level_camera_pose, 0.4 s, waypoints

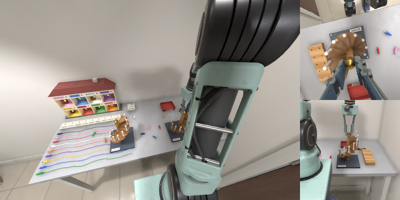R 227 492 441, 0 100 0, -97 0 -24, 23. Base. Camera 729, 0 67 74, 100 0 0
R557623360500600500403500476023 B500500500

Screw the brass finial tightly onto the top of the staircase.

R557623360500600500400500497000
